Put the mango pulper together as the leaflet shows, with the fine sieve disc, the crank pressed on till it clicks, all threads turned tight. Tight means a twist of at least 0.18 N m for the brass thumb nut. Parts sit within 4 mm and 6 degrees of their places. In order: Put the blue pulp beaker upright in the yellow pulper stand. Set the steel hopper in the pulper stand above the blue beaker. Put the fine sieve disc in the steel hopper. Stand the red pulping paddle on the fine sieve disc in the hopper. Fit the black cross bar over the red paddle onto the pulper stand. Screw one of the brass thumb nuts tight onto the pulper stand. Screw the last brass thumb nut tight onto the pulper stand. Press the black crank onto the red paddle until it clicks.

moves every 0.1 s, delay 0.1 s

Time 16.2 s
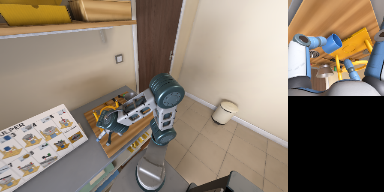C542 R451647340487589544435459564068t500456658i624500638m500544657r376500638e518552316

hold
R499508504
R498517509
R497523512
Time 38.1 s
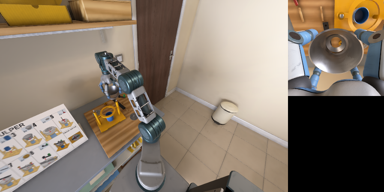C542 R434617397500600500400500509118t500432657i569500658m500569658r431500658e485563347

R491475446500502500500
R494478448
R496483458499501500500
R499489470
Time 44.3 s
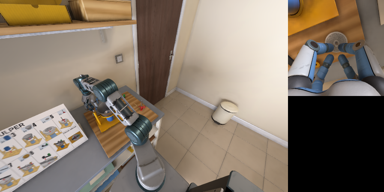C542 R394658389500600500410501544023t500479657i521500657m500521657r479500657e451577348

R500521500
R501511500
hold
hold
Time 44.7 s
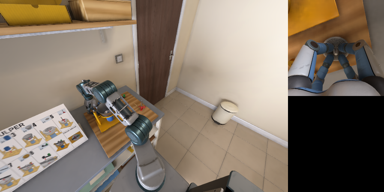C542 R394667389501600500410501544023t500479657i521500657m500521657r479500657e450580350

R500499500
Rt500505500i495500500m500495500r505500500
hold
Rt500505500i495500500m500495500r505500500
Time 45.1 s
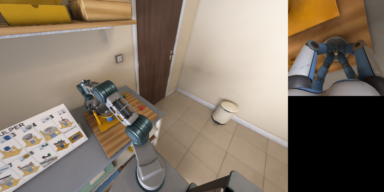C542 R394667389500600500410500544018t500482658i519500658m500519658r481500658e450580350

Rt500505500i495500500m500495500r505500500
Rt500505500i495500500m500495500r505500500
Rt500505500i495500500m500495500r505500500
Rt500502499i497500499m500497499r503500499
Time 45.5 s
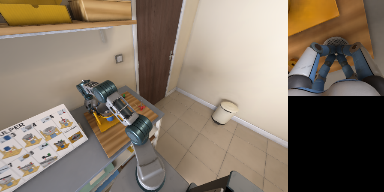C542 R394667389500600500410500544009t500487658i514500658m500515658r486500658e450580350

Rt500506496i492500495m500491495r508500495
Rt500509494i486500491m500486491r514500491
Rt500510494i484500491m500484491r515500491
Ri485500492
Rm500485492
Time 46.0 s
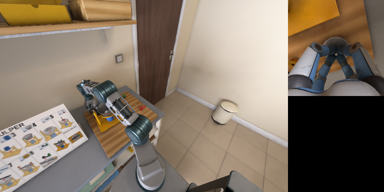C542 R394667389500600500410500544007t500488657i513500657m500513657r487500657e450580350

R500497500
R500488500
R500475500500499500500
R502459499500496500500
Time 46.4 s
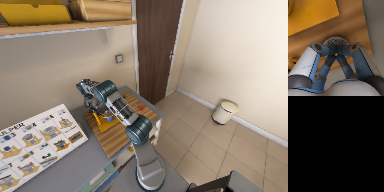C542 R394664389500600500410500544007t500488657i513500657m500513657r487500657e450579349

R504447498500493500500
R508439495500492500500
R513437493500492500500
R522440489500492500500
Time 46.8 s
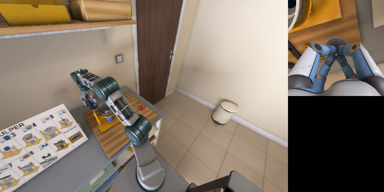C542 R397637387500600500406500534007t500488657i513500657m500513657r487500657e456570345

R531445485500491500500
R540454480500491499500
R547464477499491499500e546477482
R551476475499492499500e552480481
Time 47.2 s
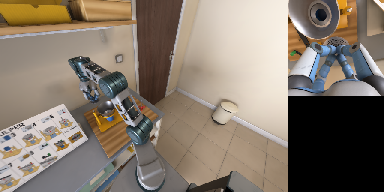C542 R411619381499600501403499523007t500488657i513500657m500513657r487500657e467562339

R552487475499493499500
R538503481499494499500
R521515489500495499500
R508514496
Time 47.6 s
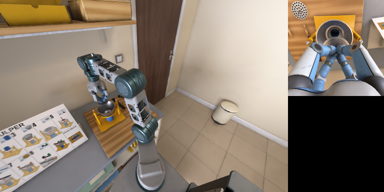C542 R428616372499600500401499513007t500488657i513500657m500513657r487500657e487554331

R503505498
hold
hold
R500513501
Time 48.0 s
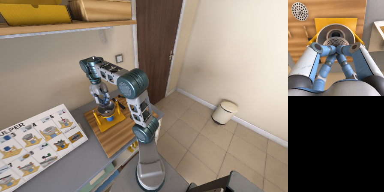C542 R430618371500600500401500512007t500488657i513500657m500513657r487500657e490554330

R501526501
R501535501499499500500
R501537500
R501535500
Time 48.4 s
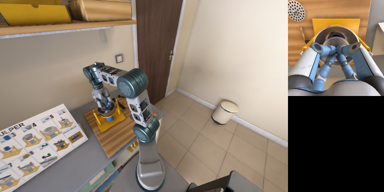C542 R430630371500600500401500511007t500488657i513500657m500513657r487500657e489554331

R500530500
R500521500
R500513500
R500506500
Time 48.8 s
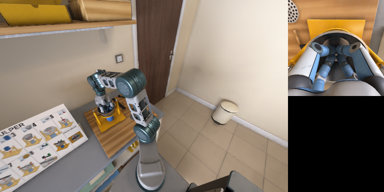C542 R430642371500600499401500511007t500488657i513500657m500513657r487500657e488555333

hold
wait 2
R500499500t500504498i493500496m500492496r507500496
R500498500t500499500i501500500m500499500r501500500
R500497500t500498500i502500500m500502500r498500500
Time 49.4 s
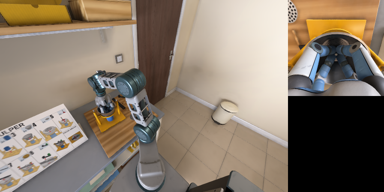C542 R430643371500600500401500511007t500487657i514500657m500514657r487500657e487555333

R500495500t500497500i503500500m500504500r496500500
R500487500
R501477500t500498500i502500500
R505463499500502500500t500495500i505500500m500504500r495500500
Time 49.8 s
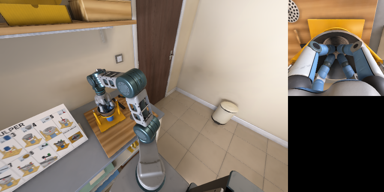C542 R430638372500600500401500511014t500484657i517500657m500517658r484500657e488555332

R512453498500504500500m500504500
R534466496500507500500
R556486495500510499500
R567502497500512499500t500499500e551496481
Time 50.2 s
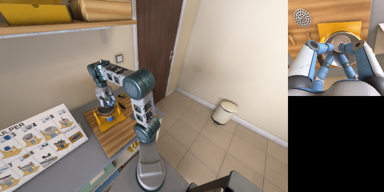C542 R441624370500600500402500519022t500480657i521500657m500521658r479500657e496553328

R566510501500513500500
R563514513499513500500
R558516526499512499500
R553517537500512499500
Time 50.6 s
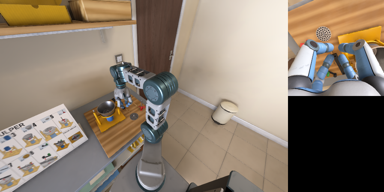C542 R468628374499600500407499537023t500479657i521500657m500521658r479500657e515552321

R548517543500512499500
R542516547500512500500
R536516548500511500500
R528513541501509499500
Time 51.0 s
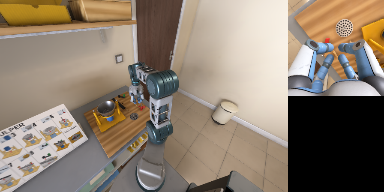C542 R488635392499600499415500553023t500479657i521500657m500521658r479500657e517552327

R519509530501507499500
R508504516
hold
hold
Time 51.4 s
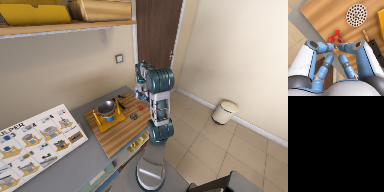C542 R495638403500600499420500559023t500479657i521500657m500521658r479500657e516555336

R499500500
R500503500
R500514499
R500524499
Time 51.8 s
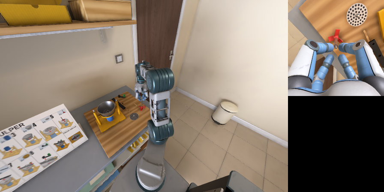C542 R495641403500600500419500559023t500479657i521500657m500521658r479500657e516555337

R500527500
R500523500
R500513499
R500504500
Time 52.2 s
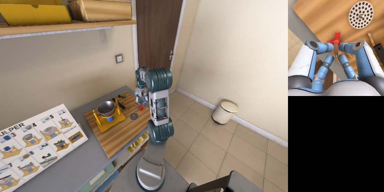C542 R495650402500600499419500559023t500479657i521500657m500521658r479500657e515556340

hold
hold
Rt500504500i495500500m500495500r504500500
hold
Rt500504500i495500500m500495500r505500500
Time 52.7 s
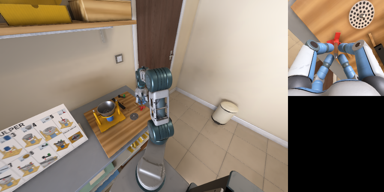C542 R495650403500600500419500559018t500482657i518500657m500518658r481500657e515556340

Rt500504500i495500500m500494500r505500500
Rt500504500i495500500m500495500r505500500
Rt500504500i495500500m500494500r505500500
Rt500501500i499500500m500498499r501500500
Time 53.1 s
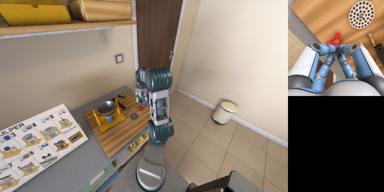C542 R495650403500600500419500559010t500485657i514500658m500514658r486500658e515556340

Rt500505497i491500495m500490494r508500495
Rt500510494i483500490m500482489r517500490
Rt500514492i477500486m500477486r522500486
Ri478500486
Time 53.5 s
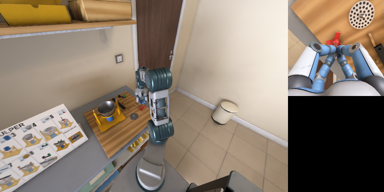C542 R495650402500600500419500559007t500487657i513500657m500512657r487500657e515556340

hold
R499494499
R498484497i479500487
R493475489500499500500
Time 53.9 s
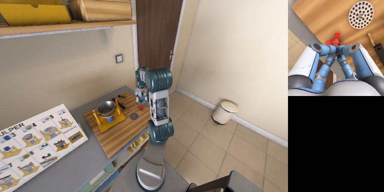C542 R495649402500600500419500559006t500487656i512500657m500512657r487500657e515556339

R485468477500497500500e506494475
R478464466500496500500
R475463460500496500500
R472463459500496500500
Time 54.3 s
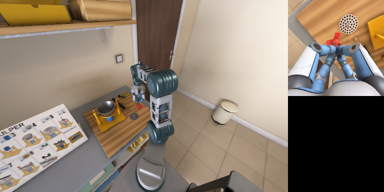C542 R486633389500600501417500555006t500487656i512500657m500512657r487500657e518552325

R469463460499496500500
R466463463499496500500
R461463469499496500500
R456463476499496500500
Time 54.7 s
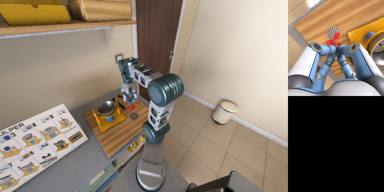C542 R474619375500600501414499551006t500487656i512500657m500512657r487500657e519552318

R451465484499496500500
R447468492499496500500
R445471500499496500500
R444476504500495500500
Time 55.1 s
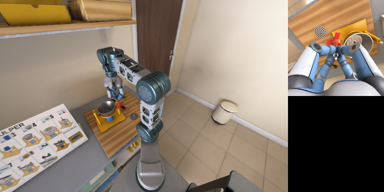C542 R450602369500600500411500545006t500487656i512500657m500512657r487500657e504552323

R444484506500496500500
R454496506500497500500
R470511504500498500500
R485514502
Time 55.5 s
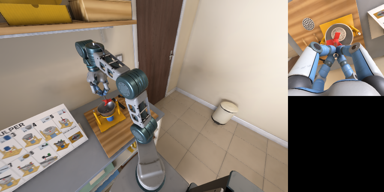C542 R433599371501600500409501541006t500487656i512500657m500512657r487500657e490554329

R495508501500499501500
hold
hold
hold
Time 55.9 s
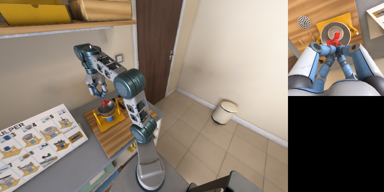C542 R430603371500600500408500540006t500487656i512500657m500512657r487500657e487554330

R501512500501499500500
R500524500
R501532500500499500500
R500535500500498500500
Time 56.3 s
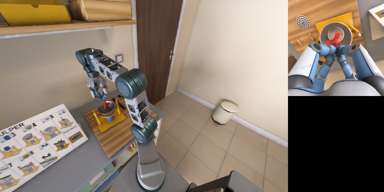C542 R430609371500600500408500539006t500487656i512500657m500512657r487500657e488554330

R500533499
R500527500
R500519500
R500512500
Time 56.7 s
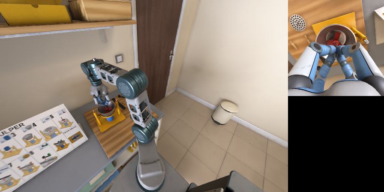C542 R430623371500600500407500537006t500487656i512500657m500512657r487500657e489554330

hold
R501501500
hold
hold
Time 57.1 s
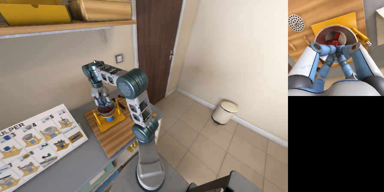C542 R430625371500600500407500537008t500486657i513500657m500513657r486500657e489554330

Rt500509495i484500490m500483490r516500491
Rt500503498i494500497m500494497r505500497
Rt500499500i501500500m500501500r499500500
Rt500497500i503500500m500503500r497500500
Rt500495500i505500500m500505500r495500500
Rt500493500i507500500m500508500r493500500
Rt500496501r495500500
Rm500504500
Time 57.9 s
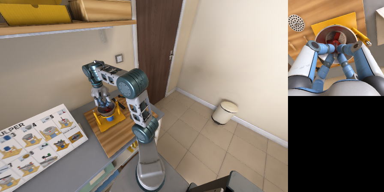C542 R430625371500600500407500537020t500480657i519500657m500519658r481500657e489554330

hold
hold
R500489500
R500478503500502500500t500494500i506500500m500506500r494500501e500501503
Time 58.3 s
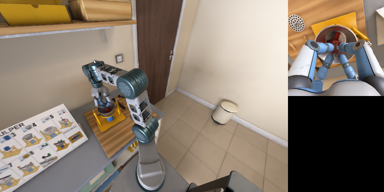C542 R430625371500600500407500537023t500479658i521500657m500521658r479500657e489554330

R499478517500509500500t500483500i516500500m500516500r483500501
R499486534500517500500r484500500
R497501549500524500500
R497515558500529500500
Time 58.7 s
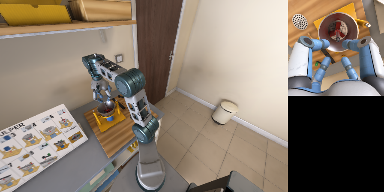C542 R430617381500600500415500553052t500464658i535500658m500535658r465500658e486555334

R498523562500531500500
R498526561500531500500
R498530558501531500500
R498536554501531501500
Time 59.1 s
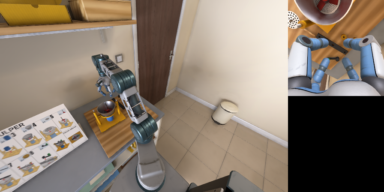C542 R429628410501600499452501588056t500462658i537500658m500537658r462500657e473567354

R498543546501530501500
R499546537501528500500
R498541522501523500500
R498532510502516501500
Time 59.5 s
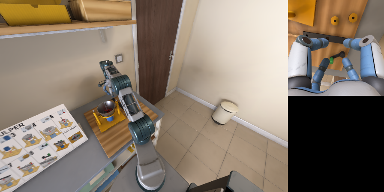C542 R428644424501600499487501599056t500462658i537500658m500537658r462500657e468578364

R500518503502508501500
R501506501501503500500
hold
hold
